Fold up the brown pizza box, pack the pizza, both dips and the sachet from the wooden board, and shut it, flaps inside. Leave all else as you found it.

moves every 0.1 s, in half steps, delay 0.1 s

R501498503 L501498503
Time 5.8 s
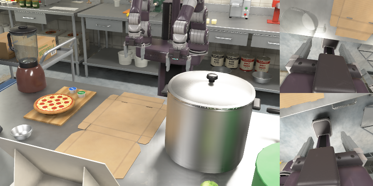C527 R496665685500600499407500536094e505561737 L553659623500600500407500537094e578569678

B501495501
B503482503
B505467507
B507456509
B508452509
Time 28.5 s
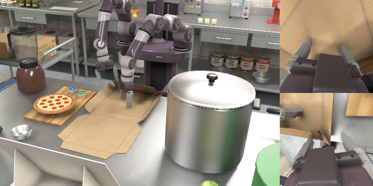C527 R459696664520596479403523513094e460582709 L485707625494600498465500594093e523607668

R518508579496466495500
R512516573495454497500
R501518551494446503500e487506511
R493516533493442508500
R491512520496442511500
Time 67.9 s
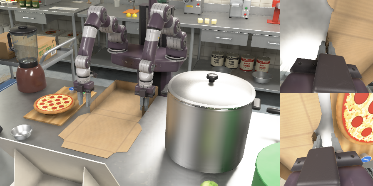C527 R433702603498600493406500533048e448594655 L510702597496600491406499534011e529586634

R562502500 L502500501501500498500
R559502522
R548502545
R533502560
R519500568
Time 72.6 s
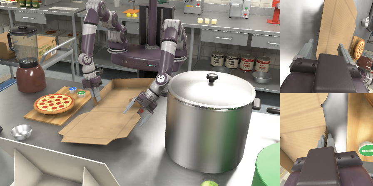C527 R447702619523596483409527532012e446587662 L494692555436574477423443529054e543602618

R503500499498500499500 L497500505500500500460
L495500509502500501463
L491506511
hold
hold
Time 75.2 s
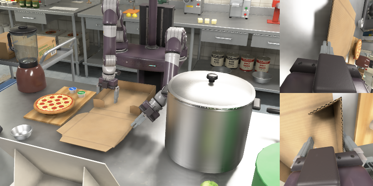C527 R460707629492600495407494535094e466585658 L495700554427563475432435533002e546611613

L501478514486506492500
L506452526477512487500
L509438537477518485500
L511444543478520486500
L511452543477520487500
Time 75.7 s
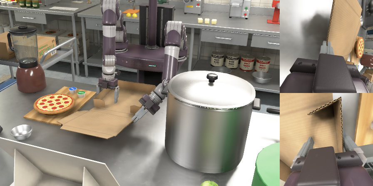C527 R460707629493600495407495535094e465585659 L496692557430564468430444544003e546601618

L510456544479518488500
L512460552478516486500
L513466558478516486500
Re502508497 L514474561478516486500e504454530
L516482562477514487500
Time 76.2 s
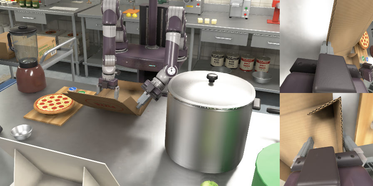C527 R460707630493600496406495535094e465585658 L500680568432561461431464563003e547587628

L517490564477514487500
L517494564479514488500
L517502567480512487500
L517508564480510487500
L514514553487508486500
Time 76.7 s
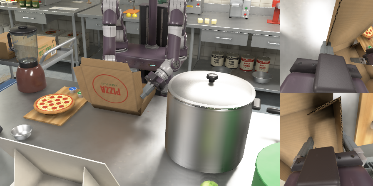C527 R460707630493600496406495535094e465585659 L506674584433554450436490576003e549578636

L510514540493504487500
Re506506494 L506516535497502489500e499506538
Re504506493 L506518533499502490500e506516563
Re504506493 L506520531500502491500e505518560
L501518523505502491500e500510530
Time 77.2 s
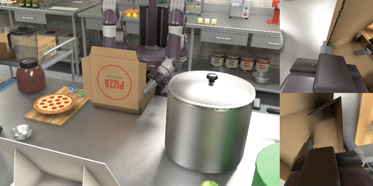C527 R460707630493600496406495535093e465585658 L509675591435551444436503577002e550580644

Le496500507
hold
hold
L496510507
hold
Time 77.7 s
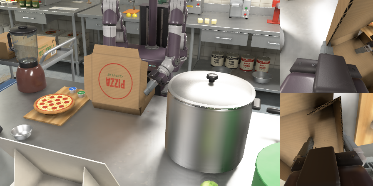C527 R460707630493600496406494535093e465585658 L509676593437552443436506577002e551581648

L499504511505502498500
L501494514505500498500
L503490520
Re504506493 L504492525507500499500e505488528
L503496520
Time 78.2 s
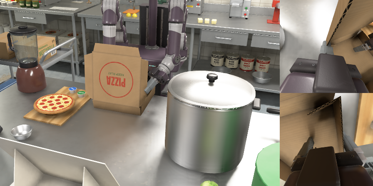C527 R460707630493600496406495535093e465585658 L510675596437554444436505577002e551579651

L499498511
L497498505
hold
hold
L498498508
L499498511
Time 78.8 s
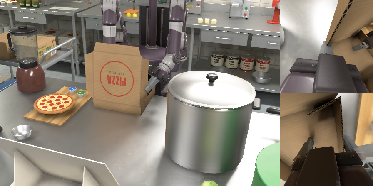C527 R460707630493600496406495535093e465585658 L511674597437555444436505577002e552578653

hold
hold
L497498505
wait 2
L492494482511500504505
L484490459519498511500
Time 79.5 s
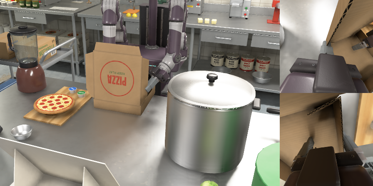C527 R460707630493600496406495535093e465585658 L511674597438556446436503577002e552578653

L481488448522494517500
L483490445521494519500
L481494444519494520505
L481496444518492521500
L483500445516492520500
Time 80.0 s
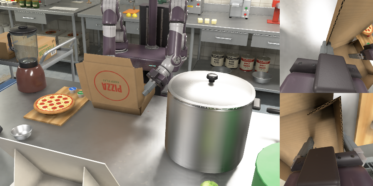C527 R460707630493600496406495535093e465585658 L507673584433558454435483574003e551579645

L482506446516492520500
L484510447516490520500
L485514448513490521500
L486516451513488521500
L488518456514486519500
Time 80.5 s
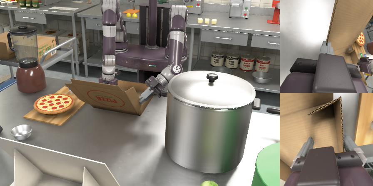C527 R460707629493600495407495535094e465585658 L503677571426553459436461566003e551588633

L492510470
L497500489502494505500
hold
hold
R486490513501496503500 L500496500500498500490
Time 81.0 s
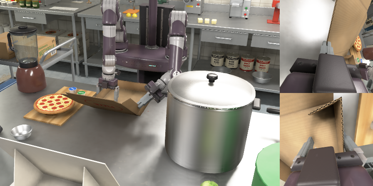C527 R460707629493600495407495535094e465585658 L501680566424550458435454561003e550593628

R471476523500492500460
R455476514498494495460 L500496504
R452484500496496491460
R465492497498498492482 L500500504500500500500
R486496497499500497500
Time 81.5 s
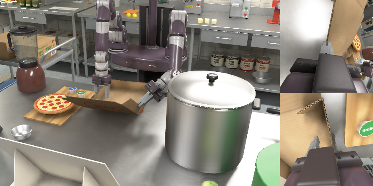C527 R450703631498600493405500531044e457582662 L501679566424550458435453560002e551593628

hold
R502500501499500502460
R501500503500500500460
R501498503500500500485
R500498500
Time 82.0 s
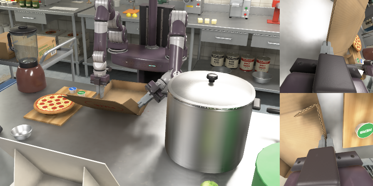C527 R450703631498600494405500531007e457582662 L502679566424550457435454561002e551593628

hold
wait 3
R500492500 L498492503
R502486497 L497486501
R504488481498504499500 L498488483
R506494464497506501500 L497496464502502501500
